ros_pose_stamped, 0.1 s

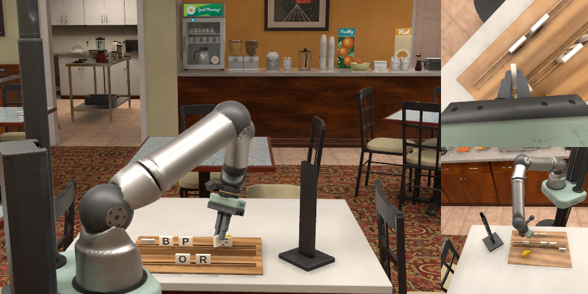R 471 301 86, -32 -13 -94, -37 93 0, 8. Base. Camera -280 -1152 729, 45 87 -22, 89 -46 -1
pose: {position: {x: 0.4711, y: 0.3012, z: 0.0861}, orientation: {x: 0.185, y: -0.967, z: 0.032, w: 0.170}}
gripper: {position: 0.0078}
base: {forward: 0.0000, left: 0.0000, turn_left: 0.000}

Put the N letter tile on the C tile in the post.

pose: {position: {x: 0.4867, y: 0.2914, z: 0.1161}, orientation: {x: 0.117, y: -0.977, z: 0.022, w: 0.176}}
gripper: {position: 0.0000}
